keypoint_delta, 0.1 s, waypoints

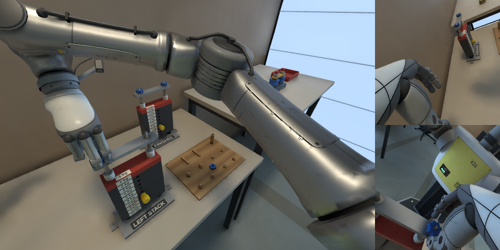R -199 270 258, -1 100 -1, 60 0 -80, 34, tips 14 25 134, 26 76 135, 7 76 135, -11 44 71. L -499 201 305, 1 100 -1, -24 0 -97, 62, tips 12 -12 134, 26 -90 135, 7 -90 135, -11 -43 71. Base. Head -11 36. Camera 573, 0 59 81, 100 0 0

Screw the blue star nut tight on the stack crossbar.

R500500500507499492494499509t501505500i500496500m500493500r500500500 L500500499502501506497500498t499500500i500500500m499498500r500500500 B501500500 E499500
